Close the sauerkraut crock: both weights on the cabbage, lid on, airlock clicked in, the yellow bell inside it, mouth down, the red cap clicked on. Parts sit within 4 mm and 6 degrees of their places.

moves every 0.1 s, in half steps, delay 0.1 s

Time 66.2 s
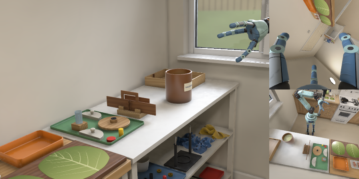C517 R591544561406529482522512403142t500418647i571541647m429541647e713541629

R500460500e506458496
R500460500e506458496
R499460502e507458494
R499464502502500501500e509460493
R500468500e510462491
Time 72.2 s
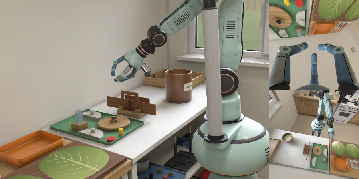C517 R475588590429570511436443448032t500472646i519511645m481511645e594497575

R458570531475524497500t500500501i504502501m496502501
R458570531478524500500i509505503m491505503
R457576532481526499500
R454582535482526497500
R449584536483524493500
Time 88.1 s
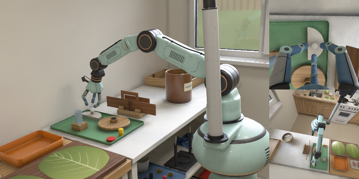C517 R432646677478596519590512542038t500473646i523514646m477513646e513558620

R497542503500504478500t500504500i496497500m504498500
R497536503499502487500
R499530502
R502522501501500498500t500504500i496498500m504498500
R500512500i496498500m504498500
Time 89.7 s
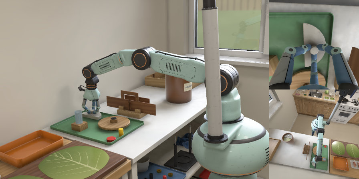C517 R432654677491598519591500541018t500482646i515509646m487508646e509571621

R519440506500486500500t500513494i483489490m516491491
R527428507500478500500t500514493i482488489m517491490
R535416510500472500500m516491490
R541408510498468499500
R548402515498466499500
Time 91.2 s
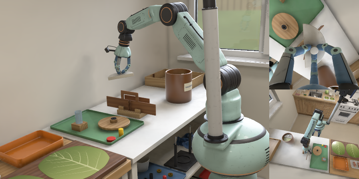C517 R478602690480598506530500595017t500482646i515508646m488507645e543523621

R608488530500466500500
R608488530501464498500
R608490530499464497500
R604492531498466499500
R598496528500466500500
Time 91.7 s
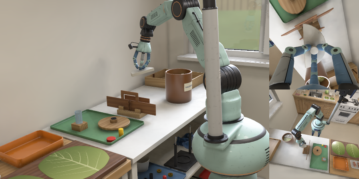C517 R510599699479598498495501600017t500482646i515508646m488507645e559517624

R587504524501466498500
R572512520499466497500
R556516516499470497500
R542518513500474500500
R525516508500480500500
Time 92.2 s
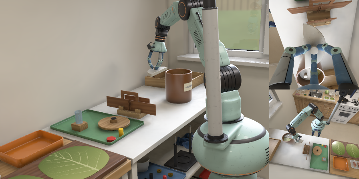C517 R528603704480598492466501594017t500482646i515508646m488507645e565519629

R514516503501488498500
Rt500515493i483487489m515492492
hold
R500498500500500500500
hold
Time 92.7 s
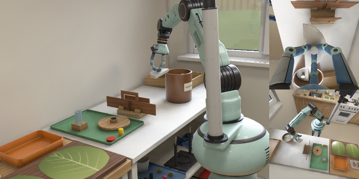C517 R530605705481598491461501592017t500482646i515508646m488507645e565520630

hold
B500497500
B500492500
R502498501 B500486500
B500481500
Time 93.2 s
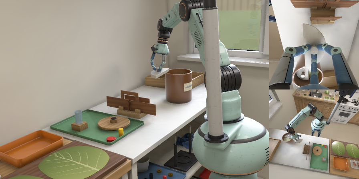C517 R531605707481598492460500592017t500482646i515508646m488507646e567520633

B500476500
B501472500
B501469499
B501467499
B500465500
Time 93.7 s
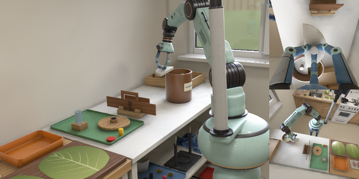C517 R539605719481598491461501592017t500482646i515508646m488507646e574520643

Rt501515492m514491492 B500464500
B501465500
B501466500
B501467500
B500470499
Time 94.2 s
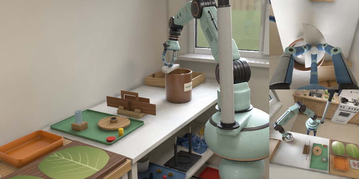C517 R551605734481598491461501592017t500482646i515508646m487507646e585520658

B500474499
B500479500
B501484500
B501489500
B500494500
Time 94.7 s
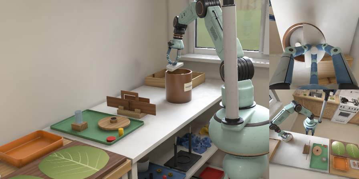C517 R558605745481598491461501592017t500482646i515508646m487507646e593520670

hold
hold
hold
hold
hold
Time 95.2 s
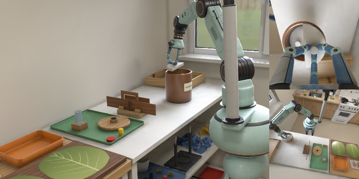C517 R558605745481598491461501592017t500482646i515508646m487507646e594520670

Rt501516492i484486489
hold
hold
R500500500497500501500
R501506503495498502500
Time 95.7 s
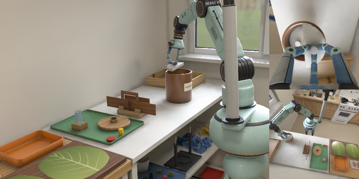C517 R558605745481598491461501592017t500482646i515508646m487507646e594520671

R500514504493498506500
R500522504491498507500
R501530503491498505500
R502534501494500504500
R502540501t501515492i483486489m513492493
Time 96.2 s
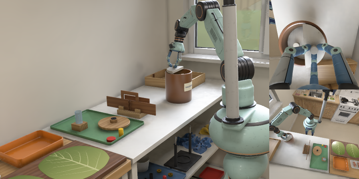C517 R558612746477596484459506591017t500482646i515508646m487507646e594525676

R500542500
R500538500
R501532498t501516492
R501526498
R500520500
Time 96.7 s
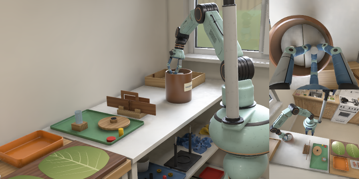C517 R558623746476596483459506591017t500482646i515508646m487507646e593528679

R500510500
R500504500
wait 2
Rt500508496i491493495m506496497
Rt500499500i499500500m501500500
R501500498t500498500i502501500m498501500
Rt500497500i503502500m497502500
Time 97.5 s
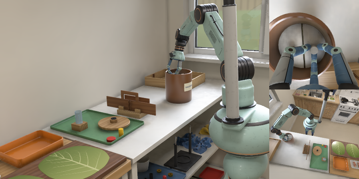C517 R558624746476596483459506591020t500480646i517509647m487508646e593528679

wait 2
Rt500501500m497501501
Rt500501500
hold
Rm497501501
Rm496501501
hold
R499500502
R499496502m496501502
R500490500m497501502
R498480499m499501501
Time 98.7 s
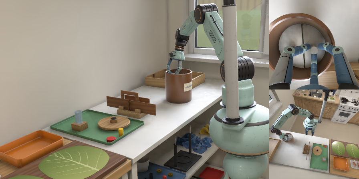C517 R558623746477596483459506591025t500479646i519510647m483509646e593528679

R497472497t500494500i505503500m495503500
R492466488506498500500t500482500i515509500m485509500
R485464479512498503500t500482500i515509500m484510500
R473462466519500506500
R465464454529502507500t500495500
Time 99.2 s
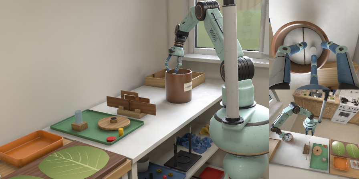C517 R556615743475596489459499591057t500463646i531518647m469518647e593520670

R459470445534502511500
R456478442533502513500
R455482441535502514500
R452484438535502514500
R446486429533502515500
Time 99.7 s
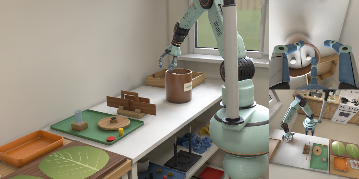C517 R543608728464591520463466586064t500460646i534520647m465520647e596505645

R443486426530500516500
R440486424526500515500
R440488424521502513500
R443492428513502510500
R448494436509500506500
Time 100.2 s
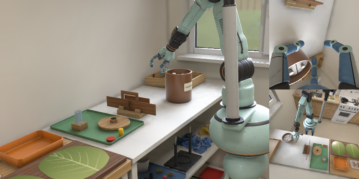C517 R529605710455579541469443576064t500460646i534520647m465520647e598500632

R447496438504496506500
R439500431495494507500
R433506424491492507500
R430512421489490506500
R434516422489490506500
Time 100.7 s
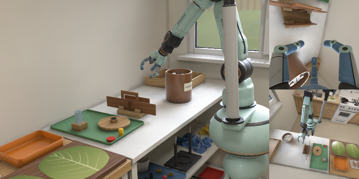C517 R511606689447575539470440575064t500460646i534520647m465520647e595500627

R437518425489490506500
R437520425488490508500
R436518427489490511500e467512502
R440522422488490508500e453506505
R417522407485488511500
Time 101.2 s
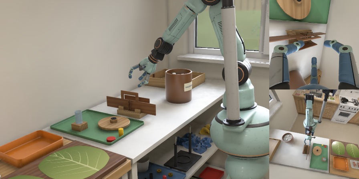C517 R497608672441574530469444577064t500460646i534520647m465520647e589502626

R410562395481488505500
R432540411486492507500
R453528423488496508500
R456536437487500506500
R458546453488502504500
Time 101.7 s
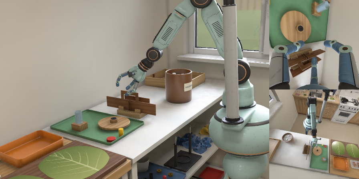C517 R478619649434574516467453582064t500460646i534520647m465520647e572508626

R470552467489504506500
R484554476487508506500
R494552487488510504500
R500550496490512504500
R500544500490512504500
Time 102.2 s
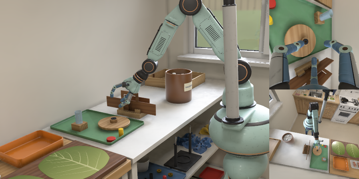C517 R472632642433573513473460588064t500460646i534520647m465520647e562514626

R500534500491510505500
R500522500494506504500
R502516501497504503500
hold
hold
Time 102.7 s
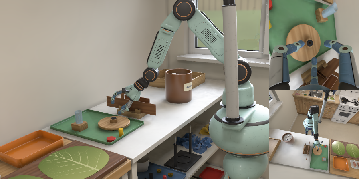C517 R472640642431571513482466592064t500460646i534520647m465520647e556519627

hold
hold
R497504501
R493510501
R486518503
R481524503
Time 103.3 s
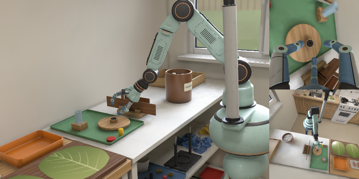C517 R471642643431571513482466592064t500460646i534520647m465520647e554521628

R477528504501498503500
R474532505
R476532506
R479530504t500504500i496498500m504497500
R483524504
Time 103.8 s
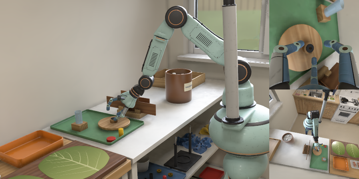C517 R465650644430570513482465592064t500460646i534520647m465520647e548527629

R488520502t500504500i496498500m504497500
R491512501t500504500i496498500m504498500
R494508500t500501500i499499500m501500500
Rt500505499i493496498m507496498
Rt500502500i498499500m502499500
